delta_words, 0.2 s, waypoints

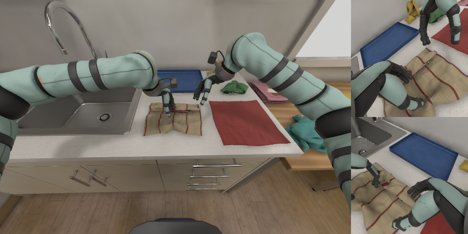R 92 287 360, -39 82 -43, -16 40 90, 62, tips 13 3 105, 18 77 106, 3 78 105. L -19 315 329, 26 93 -27, -14 -24 -96, 46, tips 12 -10 105, 18 -69 106, 3 -68 105. Base. Head 0 35. Camera 1295, 0 73 68, 100 0 0

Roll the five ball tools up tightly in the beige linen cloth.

R left 12 down 5 away 5 tipaway 5 tipleft 1 close 5t500501500i500500500m500498500 L left 1 up 1 away 12 tipaway 2 cw 1 tipright 4 open 3t500502500i500499500m500499500 B500500500
